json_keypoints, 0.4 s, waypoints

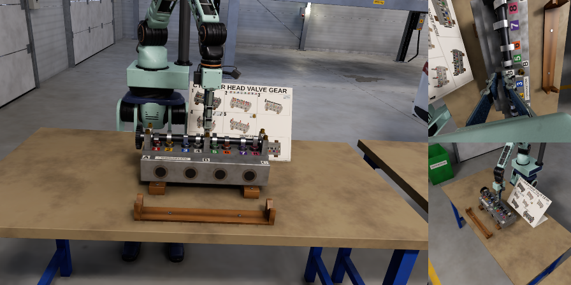R 527 236 1004, 0 0 -100, 100 9 0, 12. Base. Camera 1587 178 1387, -92 7 -39, 5 100 7
{"arm": {"points": [526.8, 235.7, 1123.9, 511.0, 234.7, 1003.8, 543.1, 237.5, 1003.9]}, "base": [0.0, 0.0, 0.000]}

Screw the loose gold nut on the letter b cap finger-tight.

{"arm": {"points": [526.6, 236.0, 1125.0, 511.4, 251.0, 1005.0, 542.2, 221.8, 1005.0]}, "base": [0.0, -0.4, 0.000]}
